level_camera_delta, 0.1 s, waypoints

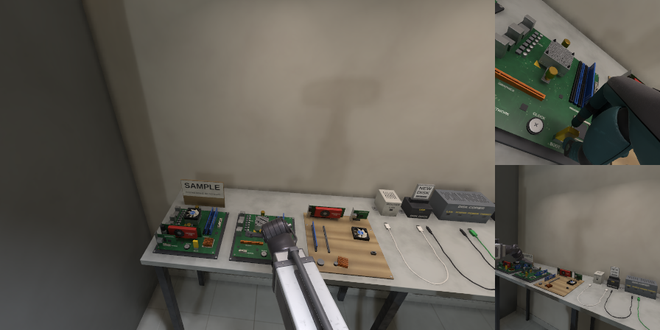R 104 723 598, 1 100 -1, 30 0 95, 3, tips 15 32 122, 16 64 122, 6 36 85, -8 30 75, -18 31 67. Base. Camera 782, 0 52 85, 100 0 0

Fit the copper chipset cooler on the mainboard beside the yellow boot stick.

R500493500500500500499t500499500i500500500m500500500r500501502l500502503
